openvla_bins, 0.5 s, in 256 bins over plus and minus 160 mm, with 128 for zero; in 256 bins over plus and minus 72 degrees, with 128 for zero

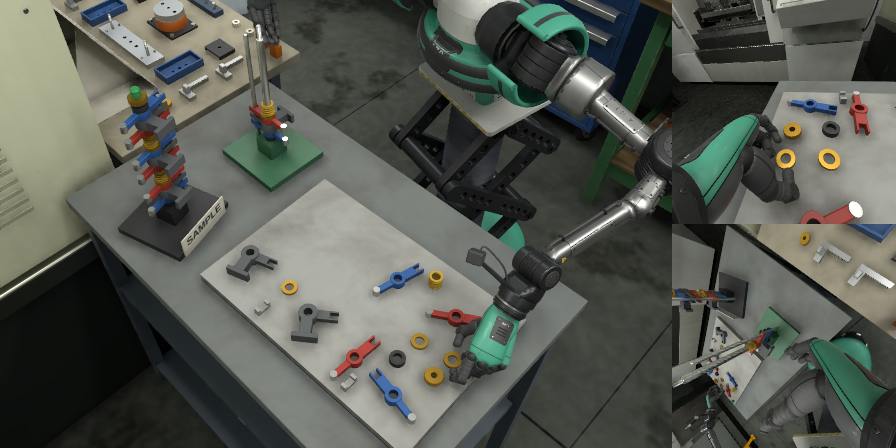R -133 -449 1443, 51 76 -41, -41 63 65, 96, tips 15 -12 123, 21 106 124, 4 106 125, -13 107 122, -28 104 102. L 204 238 1160, -45 49 75, 24 -74 63, 26, tips 16 -19 106, 17 -75 108, 6 -43 74, -10 -40 66, -22 -39 60. Base. Camera 1079, -1 -63 -77

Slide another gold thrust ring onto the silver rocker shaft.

128 128 128 128 128 128 255 128 128 128 128 128 128 128 128 128 128 128 128 128 128 128 128 133 134 128 128 128 70 128 128 128 128 128 128 128 128 128 128 128 128 128 128 128 128 128 128
